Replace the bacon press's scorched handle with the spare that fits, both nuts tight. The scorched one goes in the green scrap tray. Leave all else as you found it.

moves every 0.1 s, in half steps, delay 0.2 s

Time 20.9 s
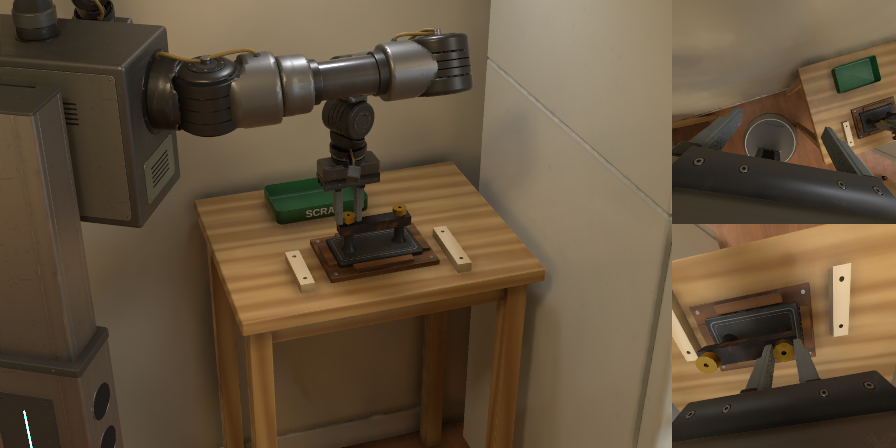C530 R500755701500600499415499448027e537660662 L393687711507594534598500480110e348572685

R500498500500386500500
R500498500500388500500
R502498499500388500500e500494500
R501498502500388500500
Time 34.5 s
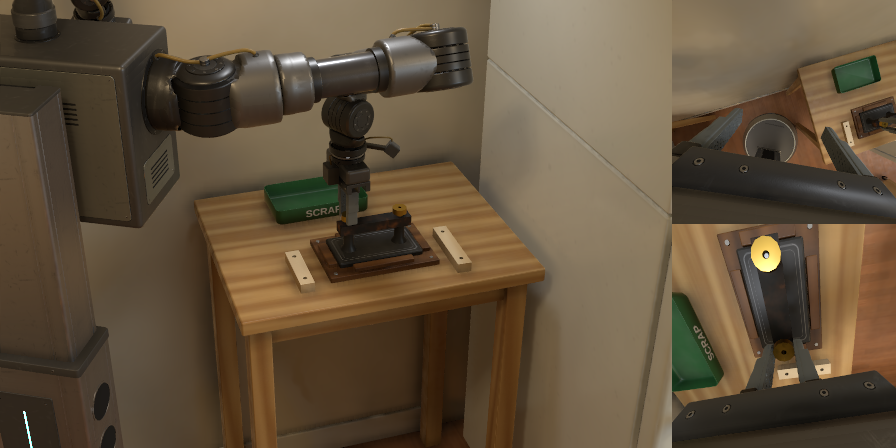C530 R499754701500600500562500422027e537658662 L393687711507594534598500480110e348572684

R501500502502388499500
R501500502502390499500
R501500502500388500500
R501500502500388500500e500494500
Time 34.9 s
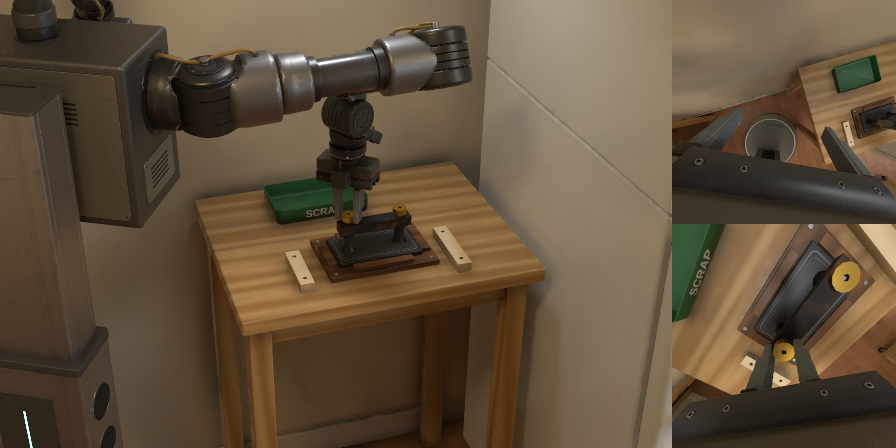C530 R500754700500600500598500480027e537657662 L393687711507594534598500480110e348572684

R501500502500388500500
R500500503500388500500
R500500503500388500500
R498500501500388500500e500492503
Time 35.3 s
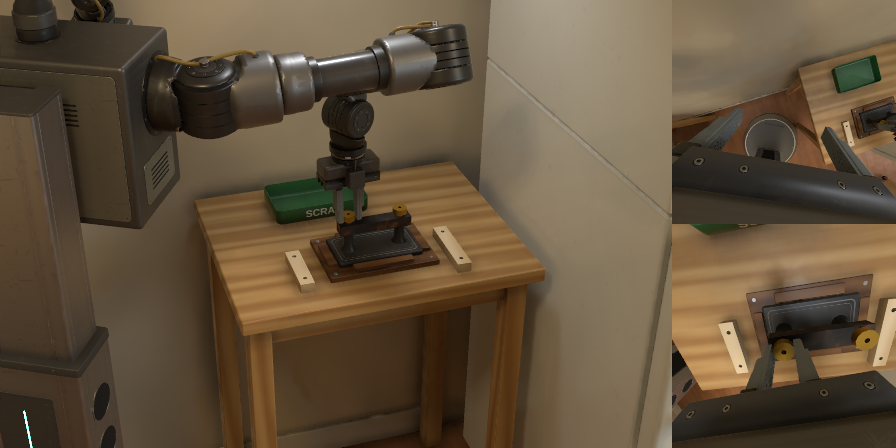C530 R500754700500600500577500564027e537656662 L393687711507594534598500480110e347573684

R498500501500388500500
R498500501500388500500
R498500501501392502500
R498500501501406502500e498492501
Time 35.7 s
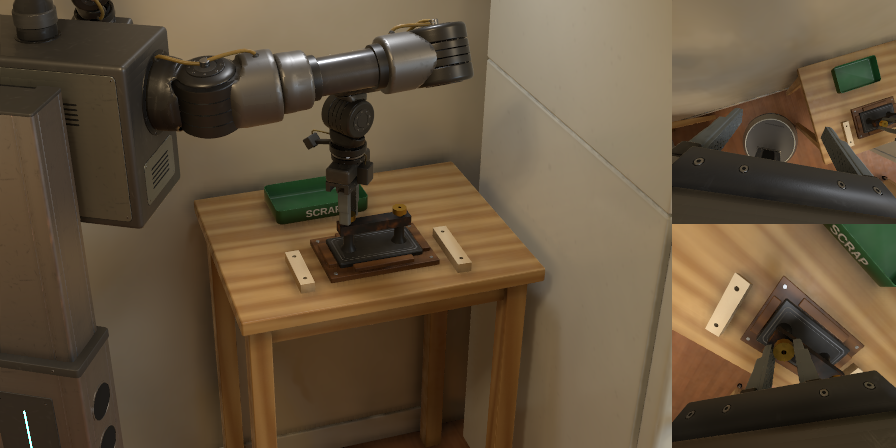C530 R500754701500600500507500600027e537656663 L393687711507594534598500480110e348572684

R498500501500426500500
R498500501500458500500
R498500501500484500500
hold
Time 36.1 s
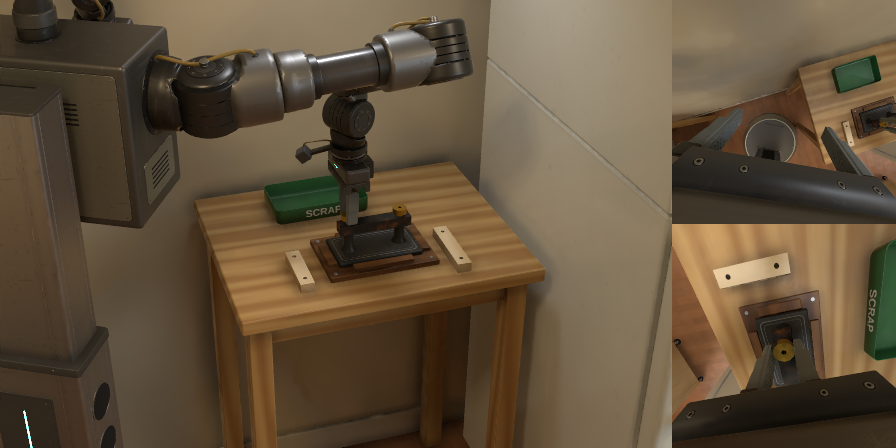C530 R500754701500600500456500590027e537654663 L393687711507594534598500480110e347572684

hold
R500500500500528500510
R500500500500558500508
R500500500500588500500
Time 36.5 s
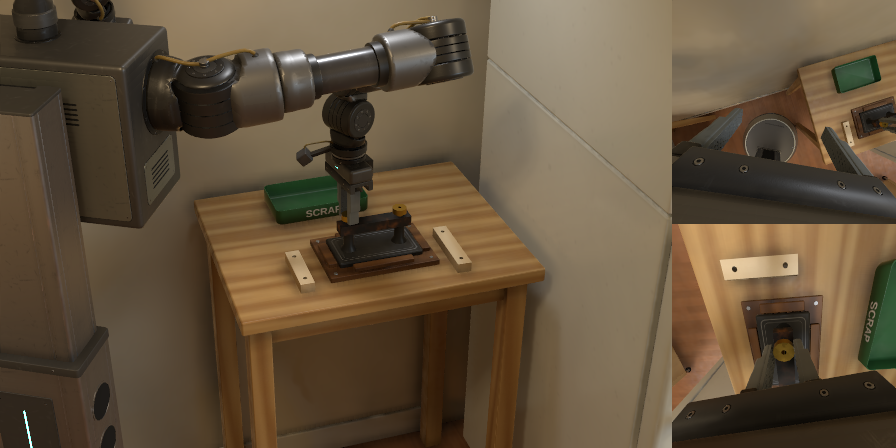C530 R500754701500600500461500592027e537655663 L393687711507594534598500480110e347572684

R500500500500606500500
R500500500500614500500
R500500500500616500500e500500500
R499500498500616500500
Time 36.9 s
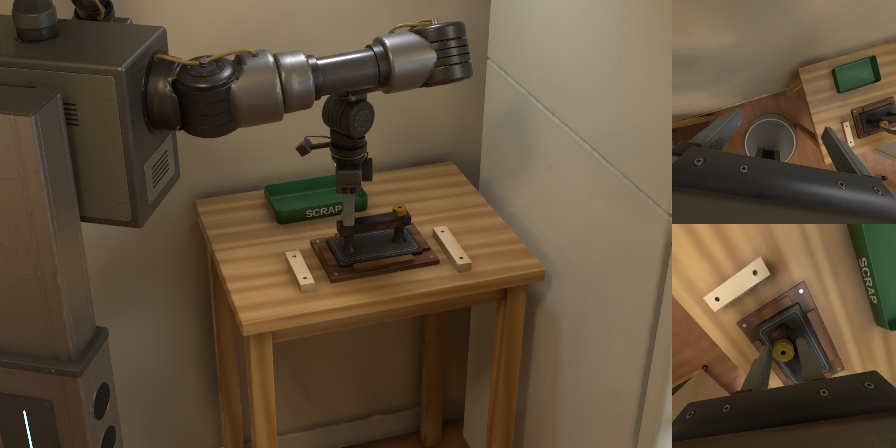C530 R500754701500600500519500598035e537656662 L393687712507594534598500480110e347572684

R498500501500616500500
R499500498500616500500e498502501
R500498500500616500500
R500500500500618500500
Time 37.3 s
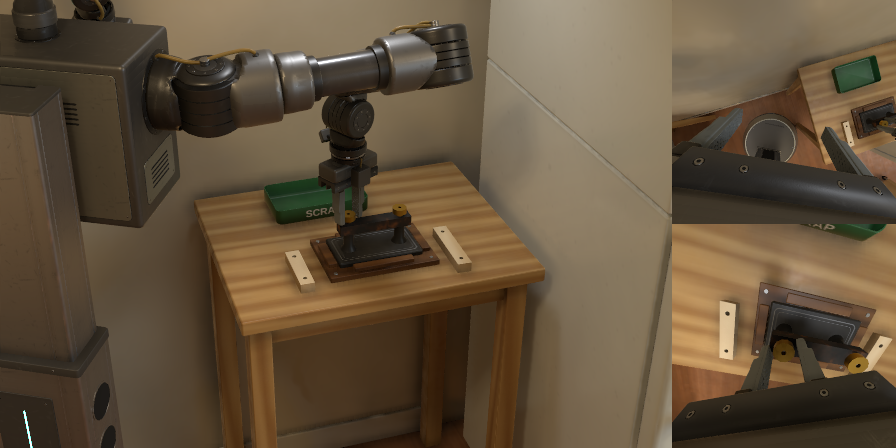C530 R500754701500600500585500553035e537657663 L393687711507594534598500480110e348572684

R500500500500618500500
R500500500499616498500e498502504
R500500500500616500500
R500500500500616500500
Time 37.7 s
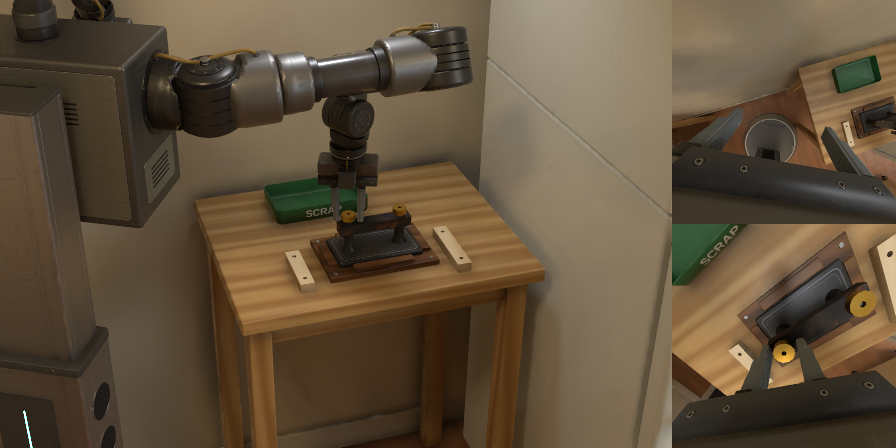C530 R500754701500600500596500472035e537657662 L393687711507594534598500480110e348572684

R499500498500616500500e500500500 Le500502500
R500498500500616500500
R500498500500614500500
R500500500500618500500
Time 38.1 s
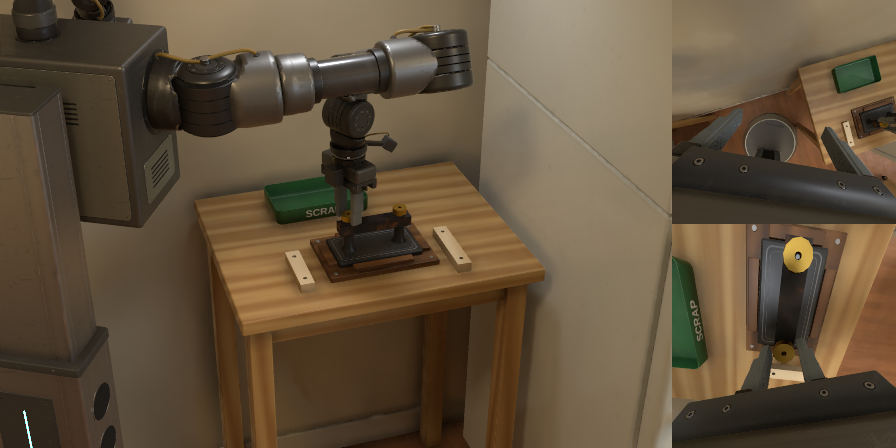C530 R500754701500600500545500411035e537658662 L393687711507594534598500480110e348572684

R499500498500616500500e500500503 Le500500500
R499500498500616500500
R498500501500612500500
R500500500498598501500
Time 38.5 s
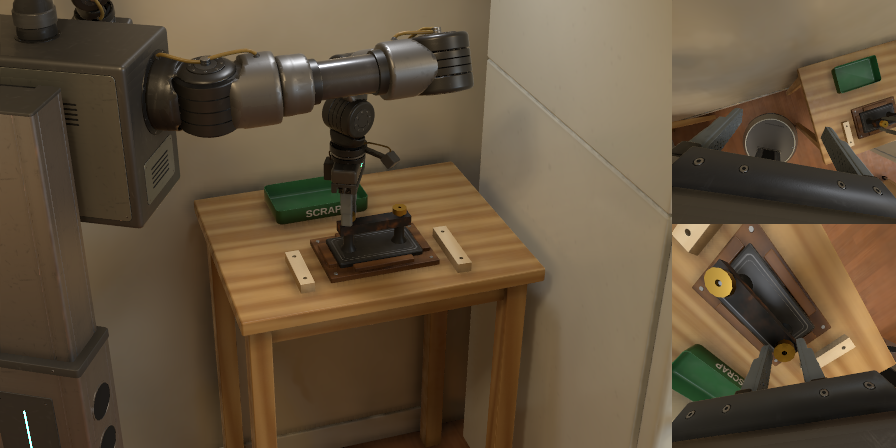C530 R500754701500600500465500406035e537658662 L393687711507594534598500480110e347572684

R500500500498572501485
R500500500500518500500
R500500500500462500500e498492504
R500500500500416500500
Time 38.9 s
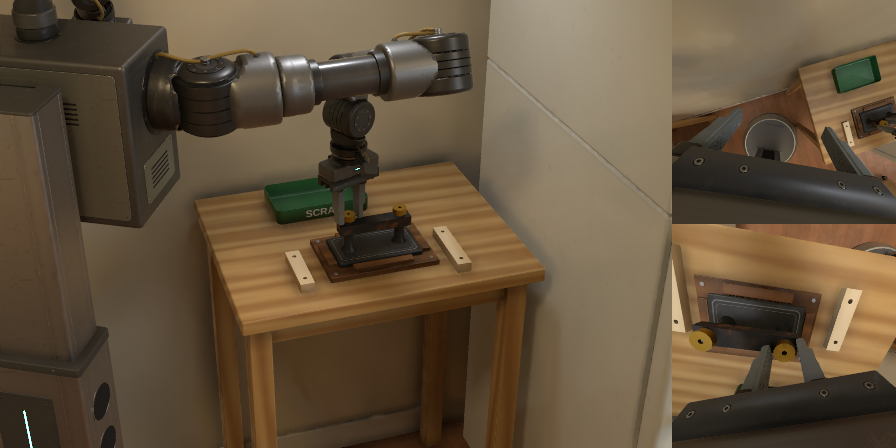C530 R500754701499600500419499441028e538659661 L393687711507594534598500480110e347572684

R500500500500394500500
R500500500500386500500
R500500500502384499504e498492504
R500500500502384499500
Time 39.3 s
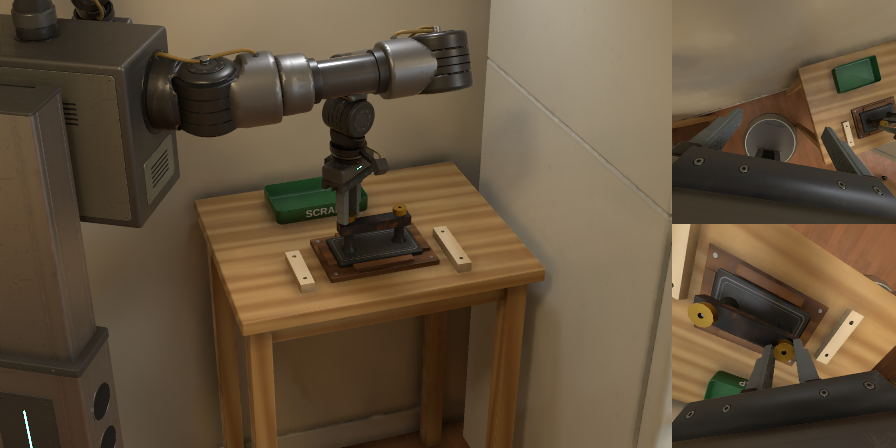C530 R500754701500600499464499407027e537658662 L393687711507594534598500480110e348572685

R500500500500382500500
R500500500500382500500
R500500500500384500500
R501500502500384500500e498494504
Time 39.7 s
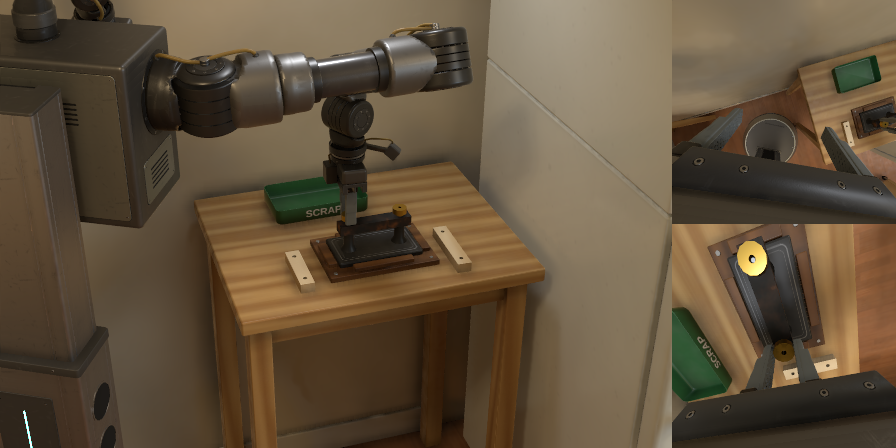C530 R500754701500600500554500416027e537658662 L393687711507594534598500480110e347572684

R501500502500384500500
R501500502500384500500
R501500502500384500500
R500500500500382500500e502492499
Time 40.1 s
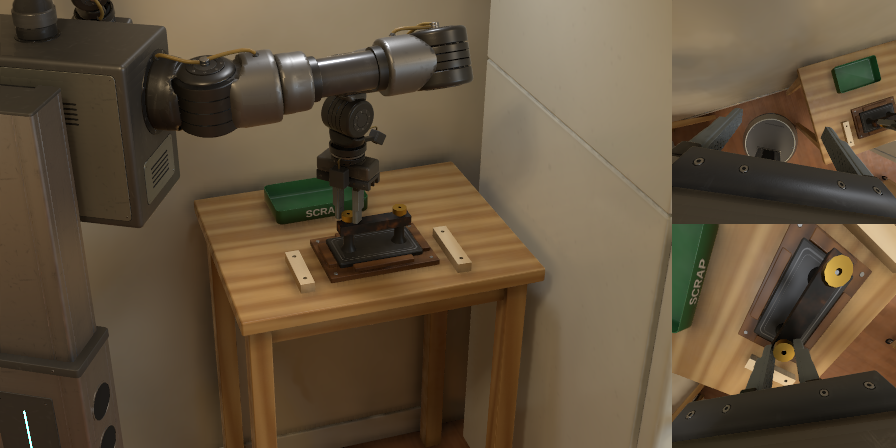C530 R500754701500600500598500481027e537657663 L393687711507594534598500480110e348572684

R500500500500384500500
R500500500500384500500
R500500500500384500500
R500498500500382500500e500494500
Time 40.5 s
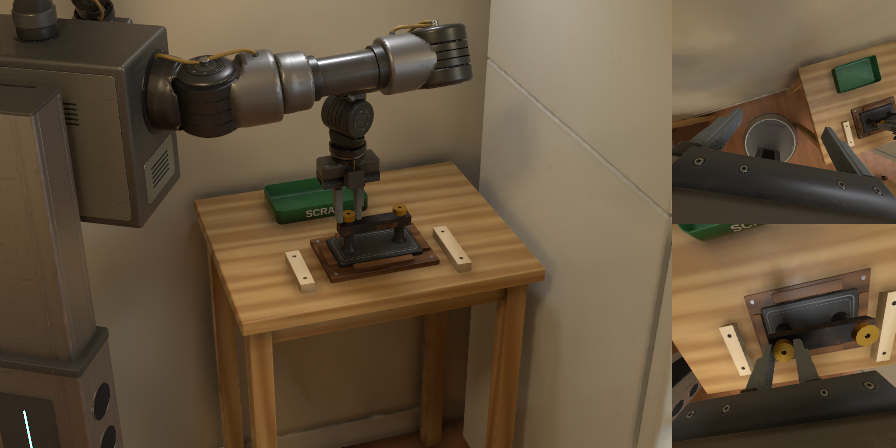C530 R500754701500600500580500559027e537656663 L393687711507594534598500480110e348572685

R500498500500382500500
R498498501500382500500
R498498501500388500500e502492499
R500496500500402500500
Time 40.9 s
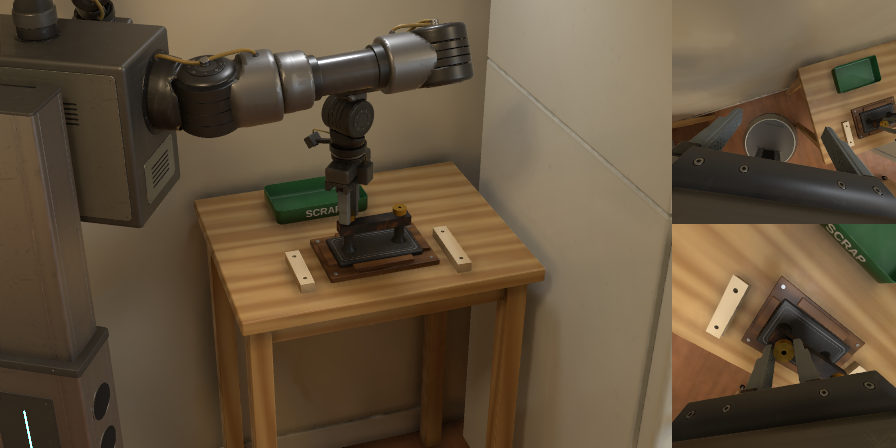C530 R500754701500600500510500600027e537656663 L393687712507594534598500480110e348572685

R500496500500424500500
R500498500500456500500
hold
hold
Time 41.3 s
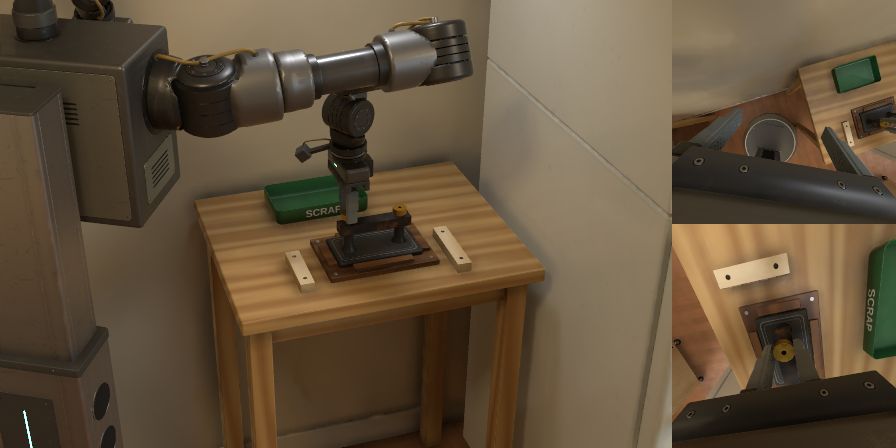C530 R500753701500600501456499590027e537655662 L393687711507594534598500480110e348572685

R500500500500500500500
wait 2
R499486498
R500472500
R498458504500504500500
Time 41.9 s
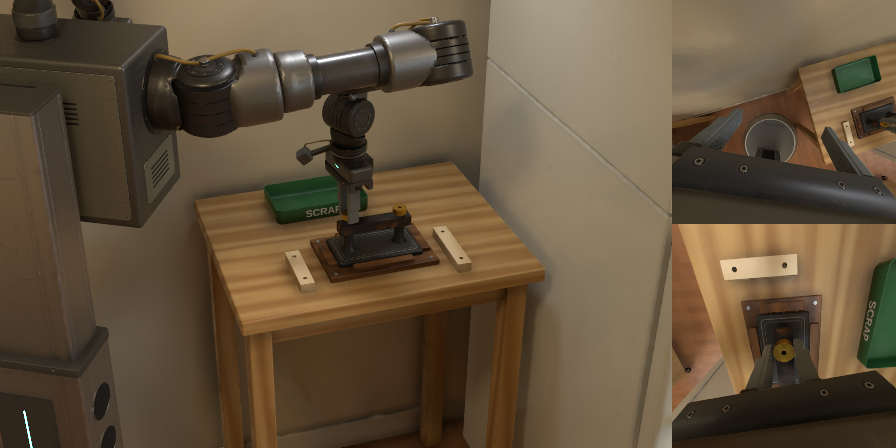C530 R500753701500600501455499589027e537654662 L393687711507594534598500480110e348572685

R497456512500516500500
R497466541500548500500
R497484574498584501500e475482558
R496496592498604501500
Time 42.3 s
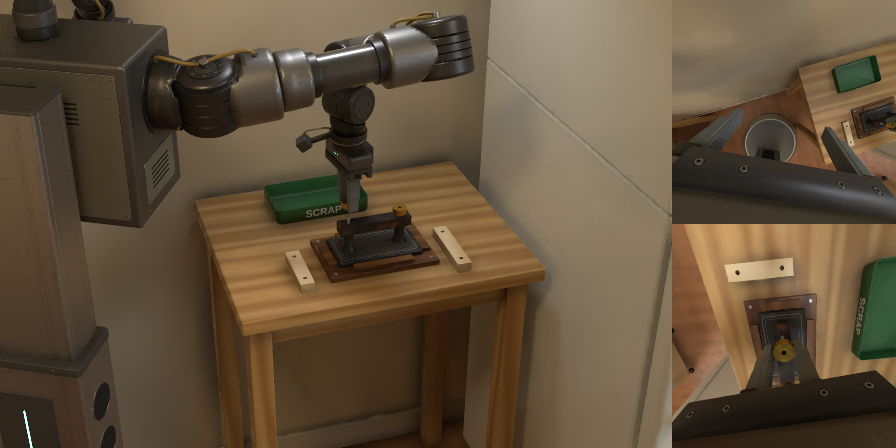C530 R500745704500600501469499595027e537651663 L393686711507594534598500480110e348572685

R496502598500612500500
R496512585502612499500
R496522572502614499500
R499540550502612499500
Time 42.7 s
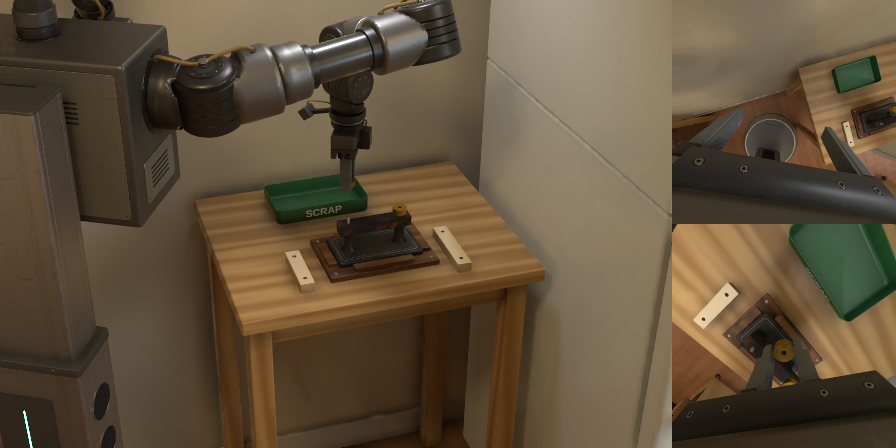C530 R499745721499600500535500594027e530650677 L393687712507594534598500480110e348572685

R499558534502612499500e480538533
R501576520502614499500
R499584508500608500500
R500580500500596500500
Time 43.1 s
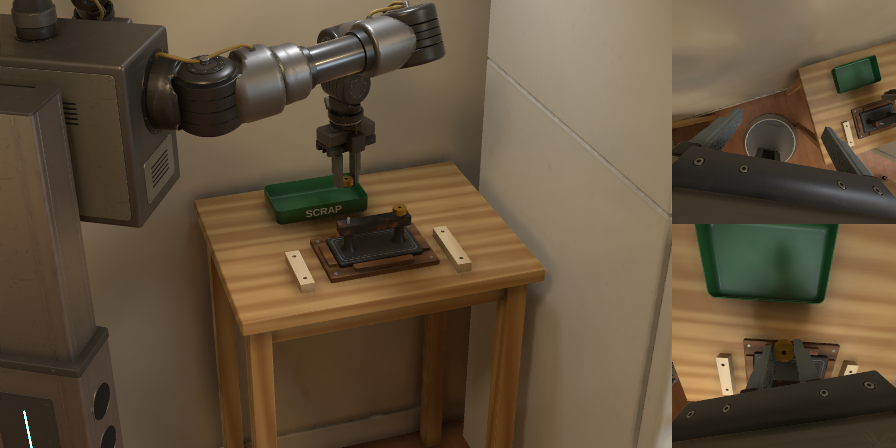C530 R498754731500600500592500539027e525659685 L393687711507594534598500480110e347573684

R500568497502582499500
R500552500502566499500
R499540498500546500500
R500526500500524500500
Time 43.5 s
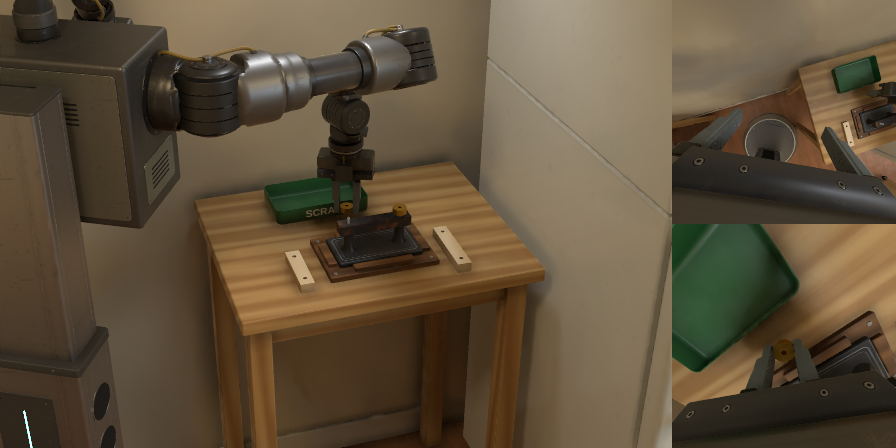C530 R498771731501600500596499471027e524670687 L394687711507594534598500480110e347573684

R500518500
R500508500
R499502498
hold
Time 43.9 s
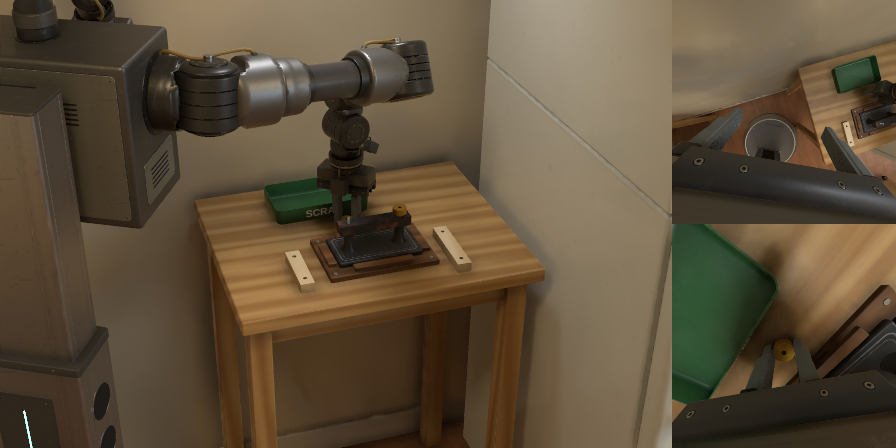C530 R498776731501600500592499460027e523673687 L393687712507594534598500480110e347573684

R499500498500500500500
hold
R500500500500500500515
hold
hold
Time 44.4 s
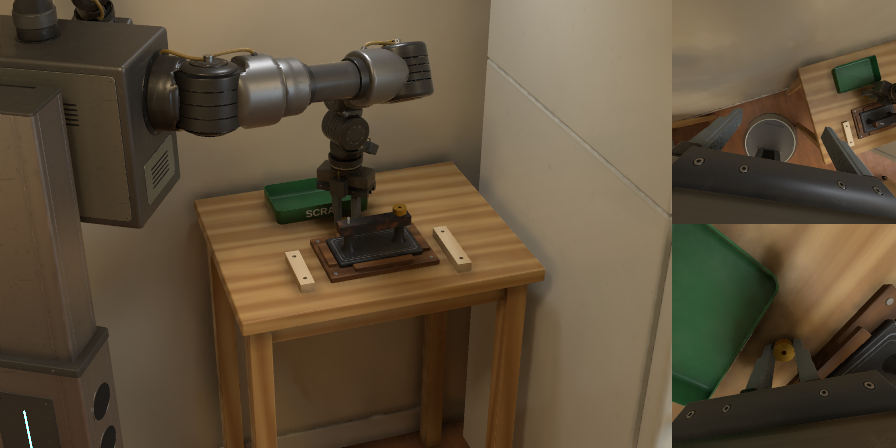C530 R498776731501600500592499461027e523673687 L393687711507594534598500480110e347573684

hold
R500490500500506500500
R500472500500514500500
R500454500500538500500
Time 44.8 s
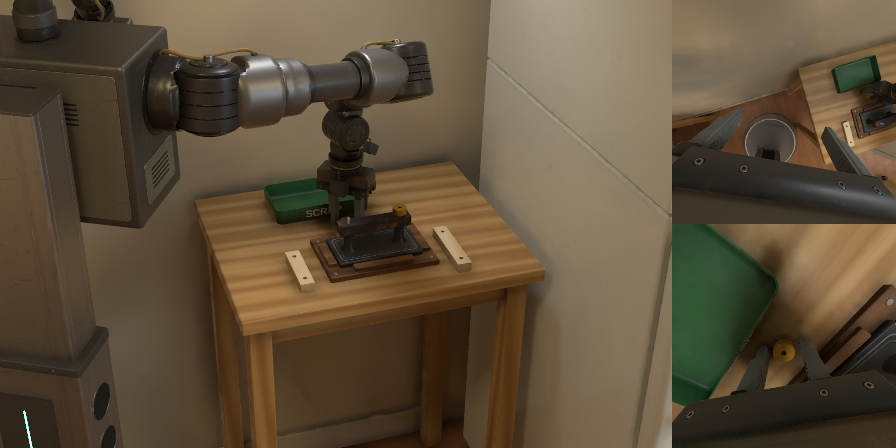C530 R498774731501600500591499458042e523673687 L393687712507594534598500480110e347573684

R500442500500570500500e511472488
R499434498500596500500e511470488
R498430501500608500500e510470490
R500432500500612500500e508460494
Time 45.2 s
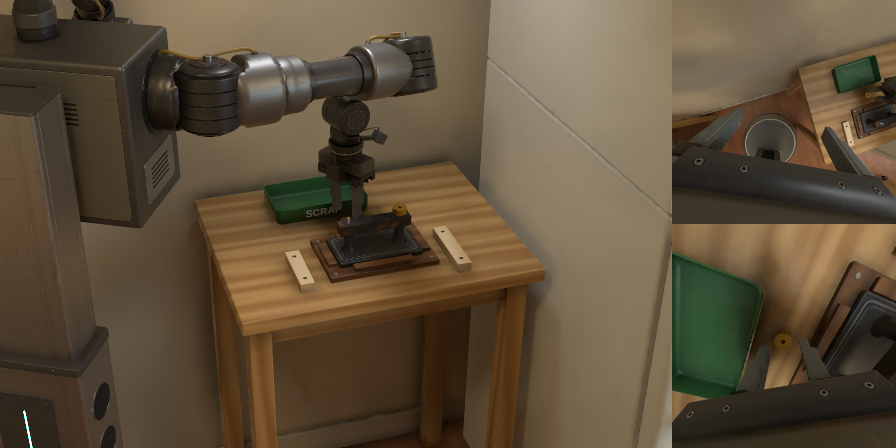C530 R498762731500600500558500418042e525668685 L393687711507594534598500480110e348572685

R503434498500612500500e508448494
R507440492500612500500e505438491
R513448487500612500500e510446484
R522458480498612501500e513456477 Le498502504
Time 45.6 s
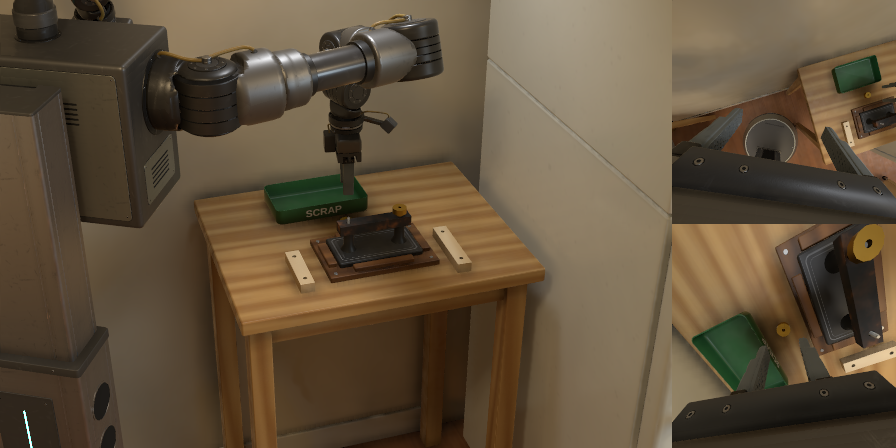C530 R499749730500600500482500402042e527658683 L393687712507594534598500480110e347572684

R530470474498612501500e520472464
R538480467500612500500e525492455
R545486460500614500500e527492448
R549494456498612501500e526490446
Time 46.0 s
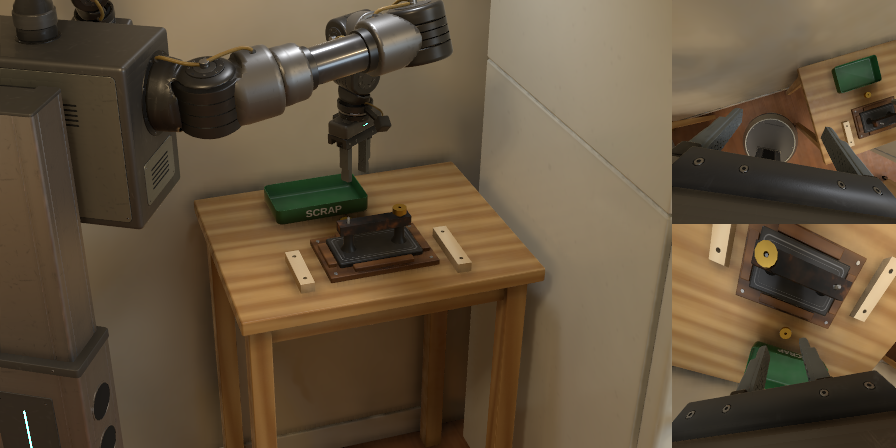C530 R505744726500600500423500436042e531652676 L393687712507594534598500480110e347573685

R552500453498612501500e523500446
R552500453500612500500
R552500453500610500500
R548500457500602500500
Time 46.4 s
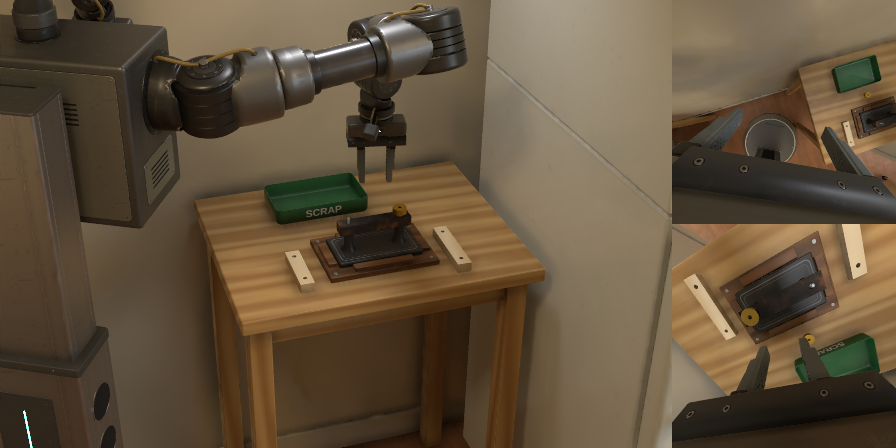C530 R515743716499600500401499511042e536652664 L393687711507594534598500480110e347573685

R541502465500590500500
R527510476499572498508
R513520487499554498500e504506489
R503522498500532500500
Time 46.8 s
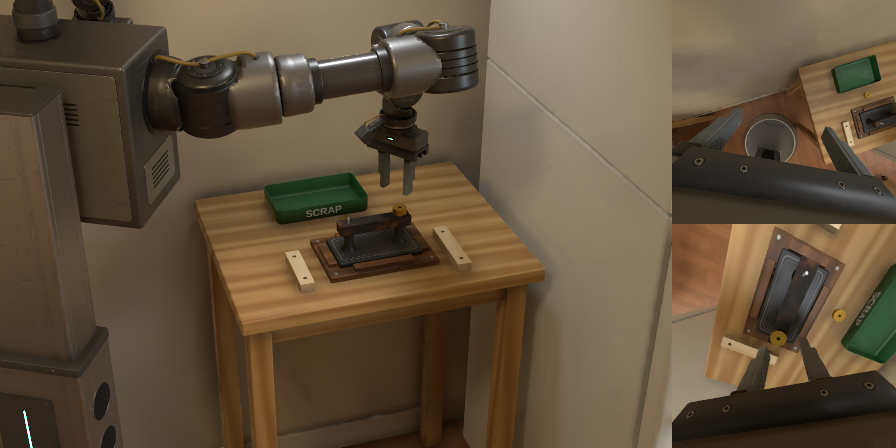C530 R524744708500600500431500572048e540655654 L394687711507594534598500480110e347573685

R500518500500514500500
R500514500
hold
hold
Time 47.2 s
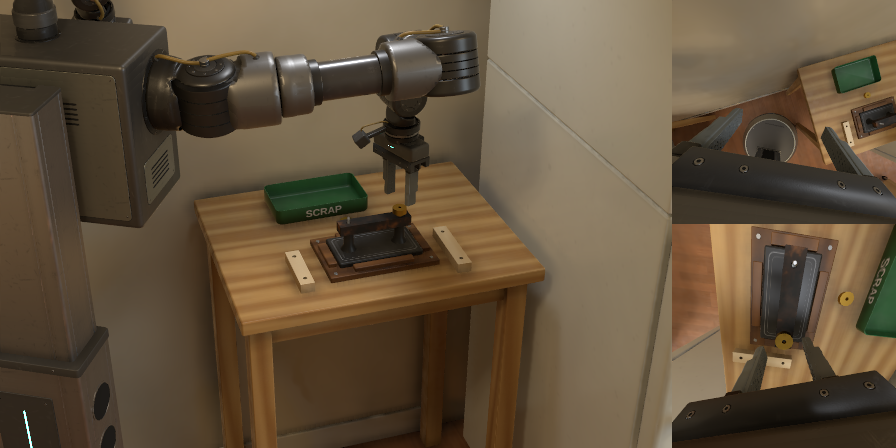C530 R524748708500600500438500579050e540656654 L393687712507594534598500480110e347573685

hold
R498512501500500500495
R500524500500500500490
R500530500
R500528500
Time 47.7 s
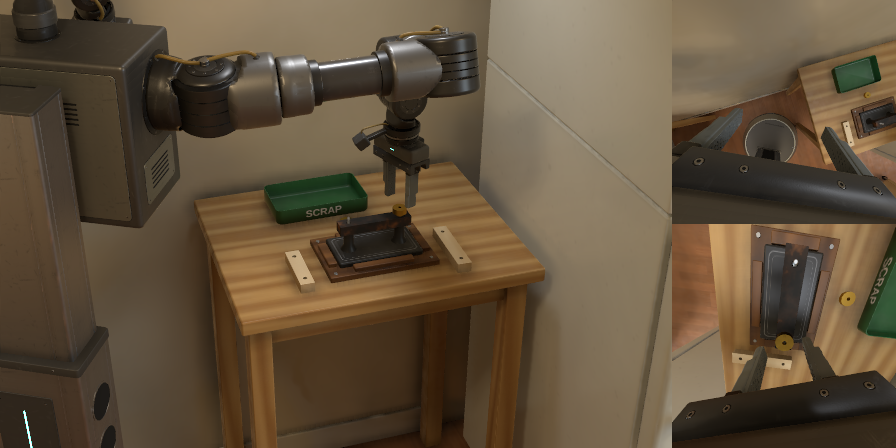C530 R524750708500600500438500579040e539657655 L393687711507594534598500480110e347573685

R500520500
R500512500
hold
R497502500500500500497
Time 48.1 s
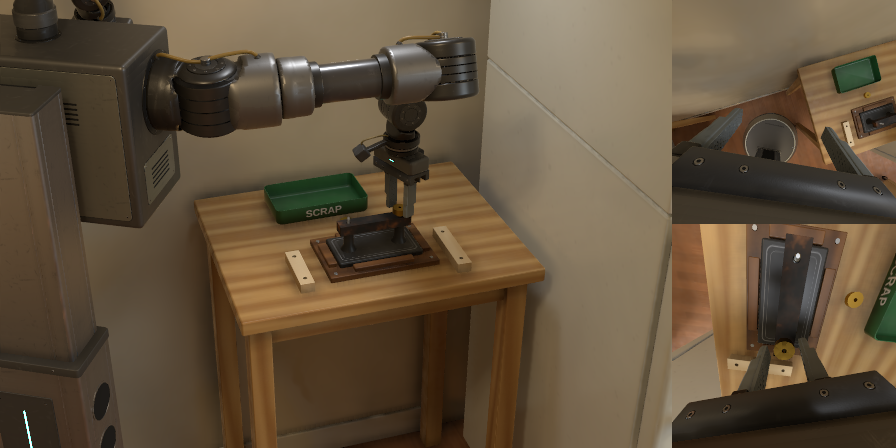C530 R525755708500600500438500579040e539659656 L394687712507594534598500480110e347573685

R498500501500500500497
R500500500500500500479
R500498500
hold
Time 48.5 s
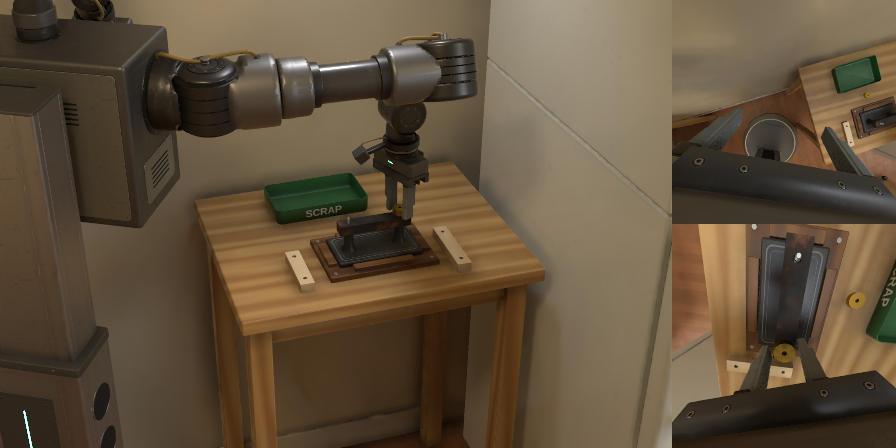C530 R524755709500600500438500579030e539659656 L393687711507594534598500480110e347573685

hold
R500498500500486500500
R500498500500460500500
R500498500500428500500e500490503
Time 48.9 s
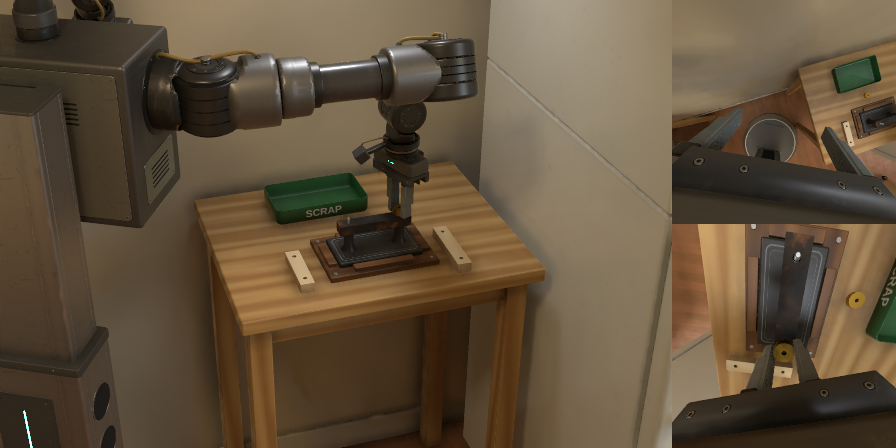C530 R524755709500600500436500577027e539659656 L393687712507594534598500480110e347573685

R499498498500404500500
R499498498500392500500
R499498498500386500500
R499498498500388500500e498490504
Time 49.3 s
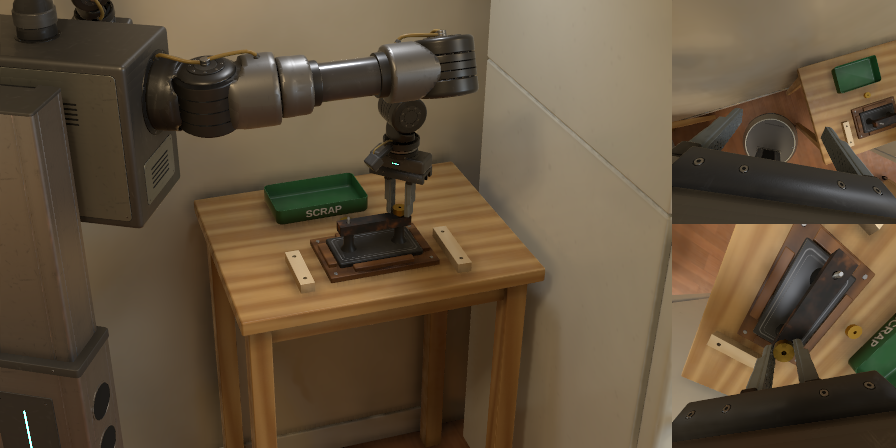C530 R524755709500600500403500525027e539658657 L393687712507594534598500480110e347573685

R499498498500386500500
R499498498500386500500
R499498498500384500500
R500498500500384500500
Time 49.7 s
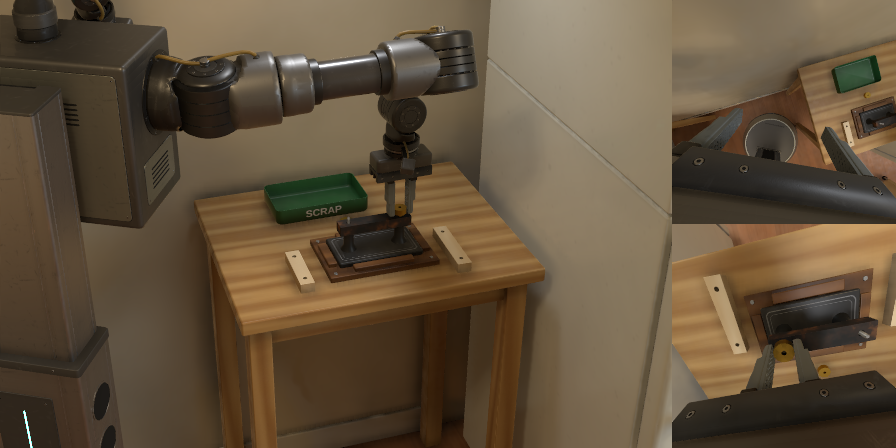C530 R524755709500600500420500439027e539657657 L394687712507594534598500480110e347573685

R500498500500386500500
R500498500500386500500
R500498500500386500500
R500498500500386500500
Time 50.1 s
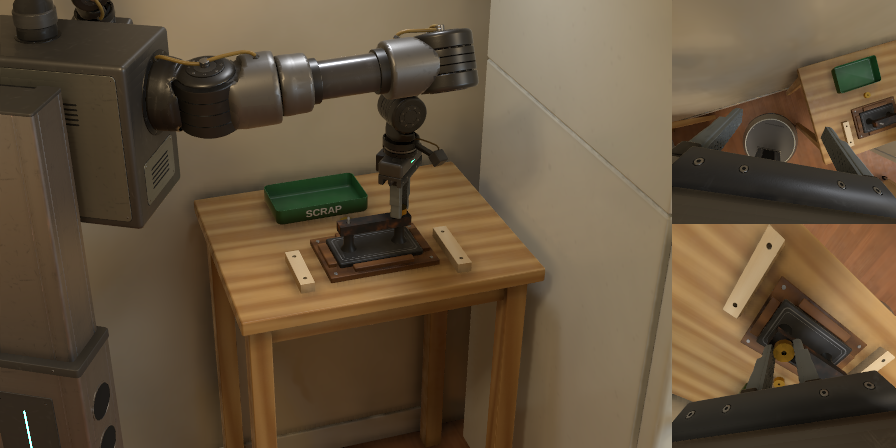C530 R524755709500600500490500401027e539656658 L393687712507594534598500480110e347573685

R500498500500386500500e500504500
R500498500500386500500
R500498500500386500500
R500498500500386500500
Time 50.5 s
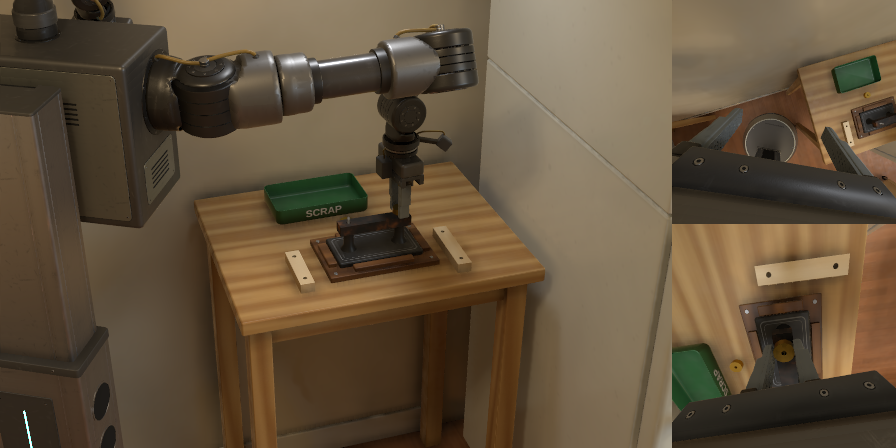C530 R524755709500600500557500418027e539656657 L394686711507594534598500480110e348572685

R500498500500386500500
R500498500500386500500
R500498500500386500500
R500498500500384500500
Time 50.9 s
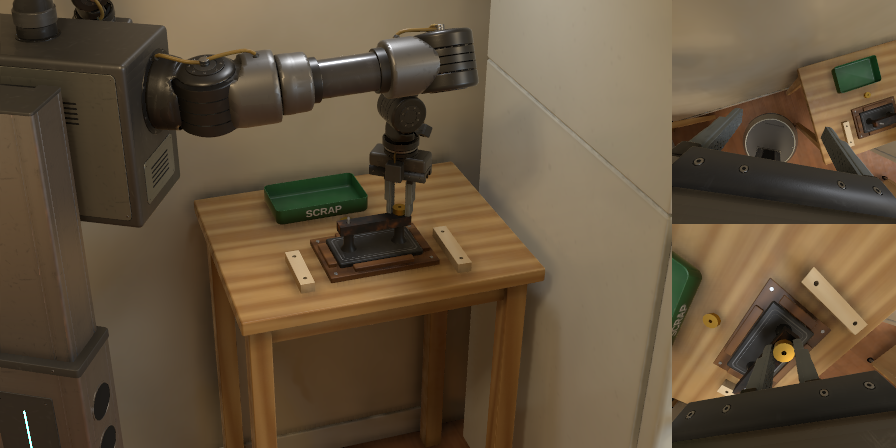C530 R524755709500600500600500495027e539656658 L393687711507594534598500480110e348572685

R500498500500386500500e502506496
R500498500500386500500
R500498500500386500500
R500498500500388500500
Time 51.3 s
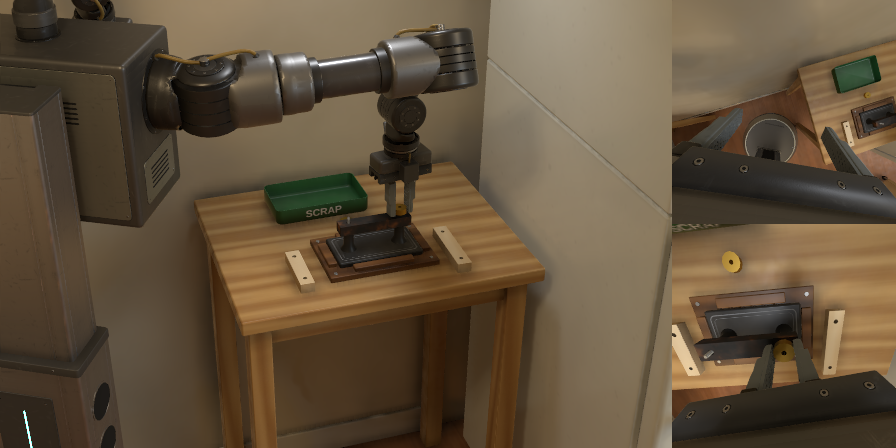C530 R524755709500600500579500561027e539656657 L393687712507594534598500480110e347572685

R500498500500386500500
R500498500500394500500
R500498500500412500500
R500498500500440500500
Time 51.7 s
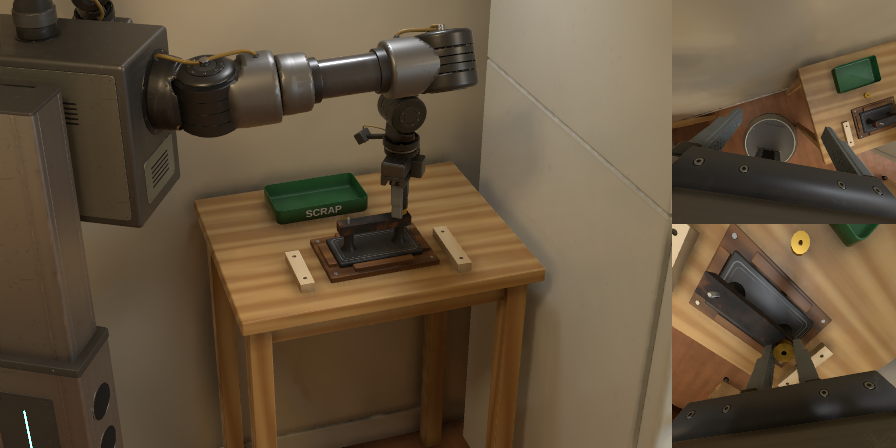C530 R524755709500600500505500600027e539656657 L393687712507594534598500480110e347572685

R500498500500472500500
R500498500500492500500
hold
hold
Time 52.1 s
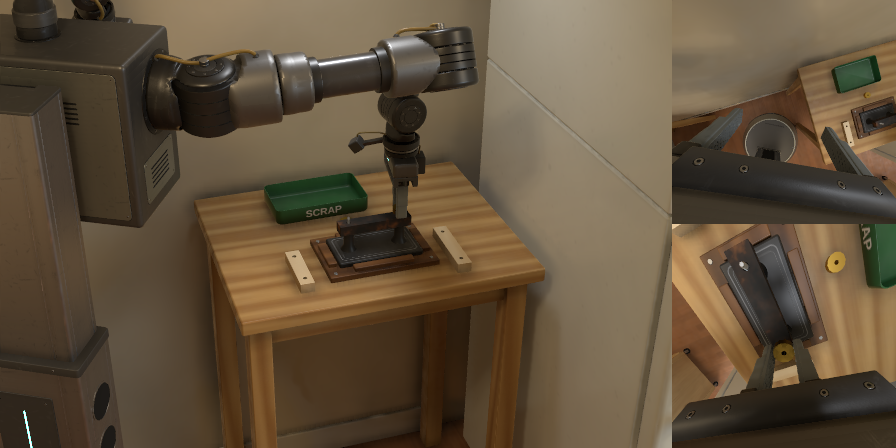C530 R524755709500600500486500599027e539656657 L393687712507594534598500480110e347572685

hold
R500498500500528500510
R500498500500556500508
R500498500500586500500e502502496
R499500498500602500500
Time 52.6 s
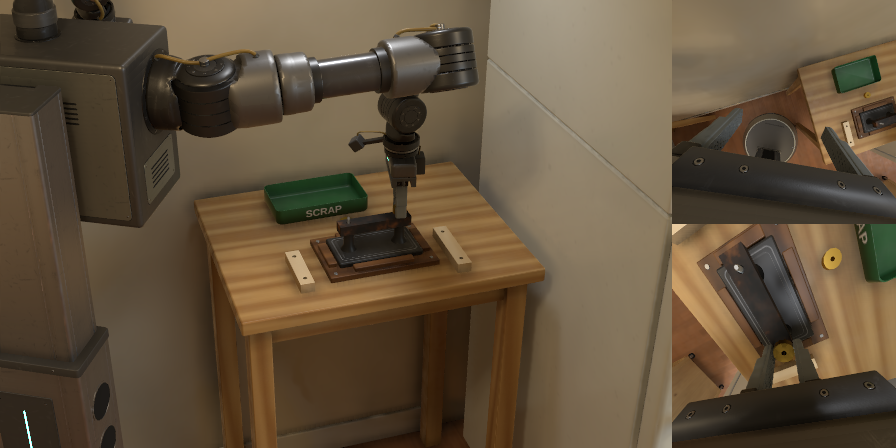C530 R524755709500600501511499599035e539656657 L393687711507594534598500480110e347572685

R499500498500612500500
R499500498500614500500
R500500500500614500500e500502500
R500500500500614500500
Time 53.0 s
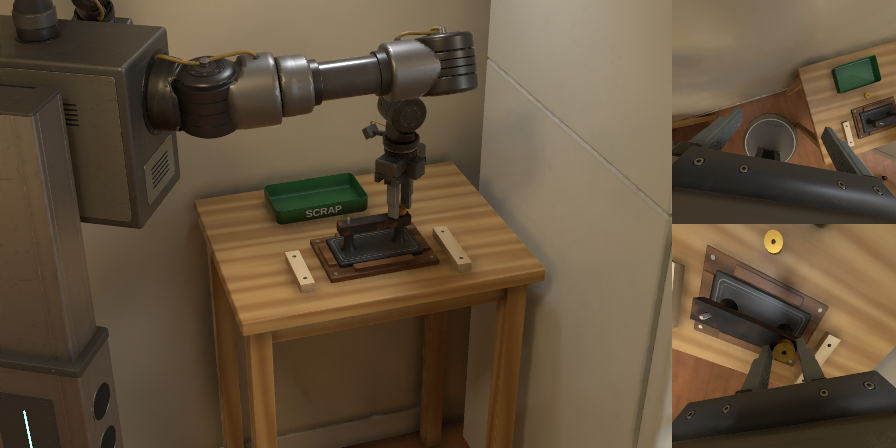C530 R524755708500600500572500570035e539658656 L393687711507594534598500480110e347573685

R500500500500614500500
R499500498500612500500
R500498500500614500500
R500500500500614500500e500502500
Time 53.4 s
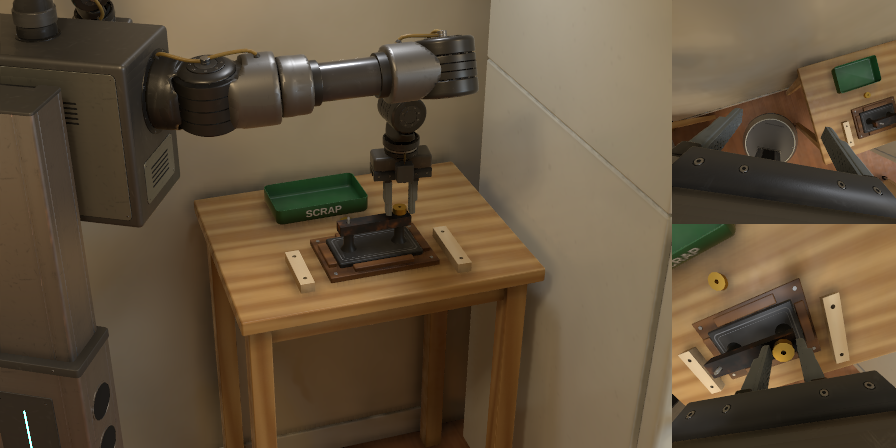C530 R524755708500600500599500486035e539659656 L393687712507594534598500480110e348572685

R500500500500612500500
R498500501500614500500
R499500498500614500500
R500500500500612500500
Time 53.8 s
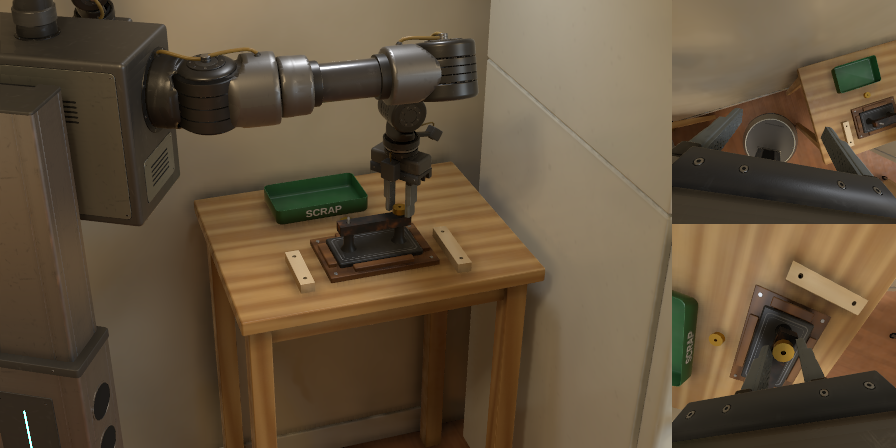C530 R524755709500600500567500425035e539660656 L393687711507594534598500480110e348572685

R500500500500612500500e501502502
R500500500500614500500
R497498500500614500500
R499498498500614500500
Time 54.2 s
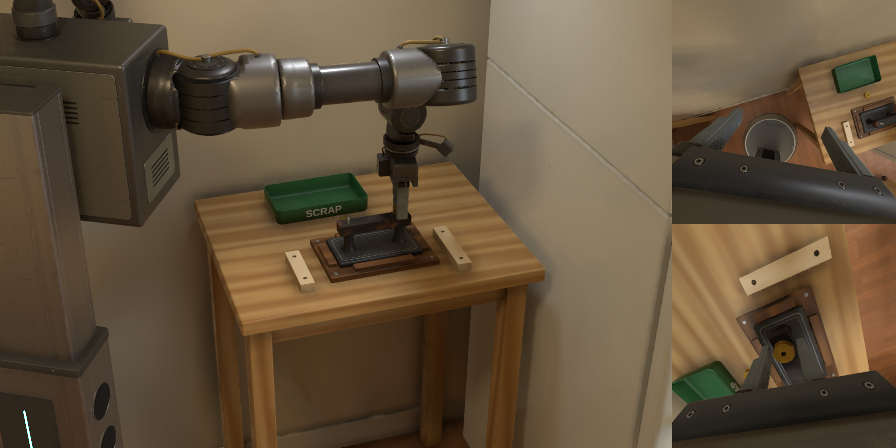C530 R525755709500600500493500400035e539661656 L393687711507594534598500480110e348573685

R500500500500612500500
R500500500500614500500e500502497
R500500500500614500500
R499500498498614501500
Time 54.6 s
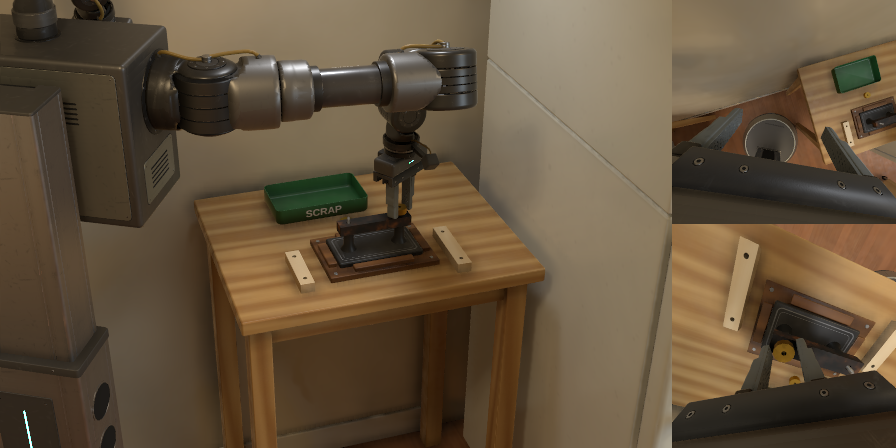C530 R525755709500600500423500436035e539663655 L393687711507594534598500480110e347573685

R499500498498612501500
R498498501500612500500e500502497
R498500501500614500500
R498500501500612500500
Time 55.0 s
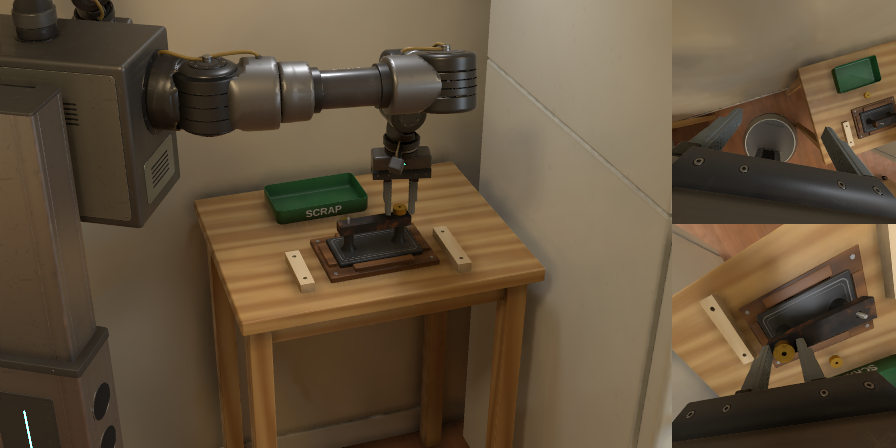C530 R524755708500600500402500522035e539664655 L393687711507594534598500480110e347573685

R500500500500594500500
R500498500500570500485
R500498500500516500500
R500500500500462500500e500494503
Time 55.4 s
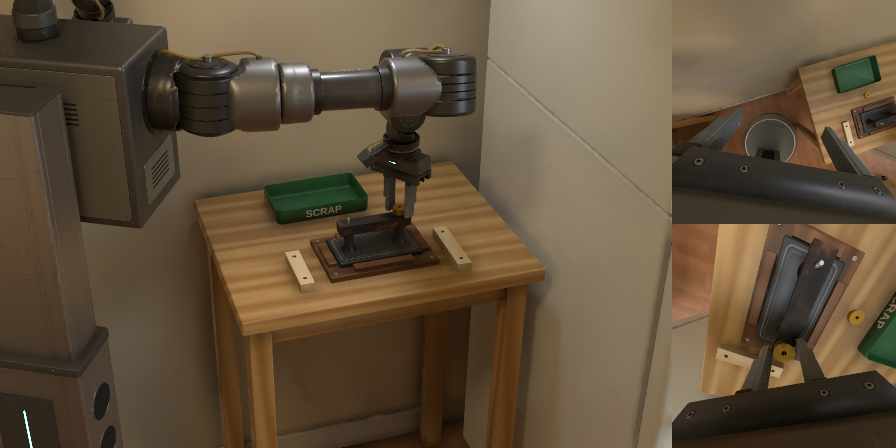C530 R524755709499600500429500571034e539665654 L393687712507594534598500480110e347573685

R500500500500420500500
R500500500500398500500
R500500500500388500500
R500500500500386500504e500490503
